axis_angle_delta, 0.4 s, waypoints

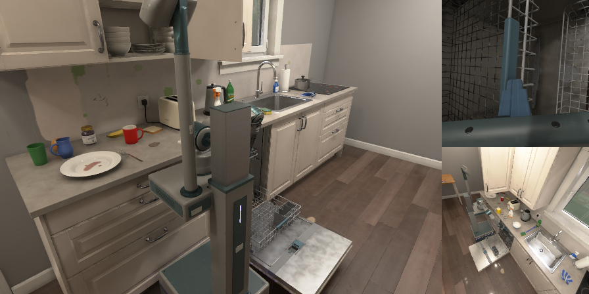R 380 -557 650, 66 -32 -68, -75 -19 -64, 0. Base. Camera -805 620 1508, 69 -60 -40, -66 -75 -1

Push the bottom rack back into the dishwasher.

position: -14.5 -1.0 -0.4; rotation: 0.08 0.34 -0.93 1.4
base: 0.0 0.0 0.0
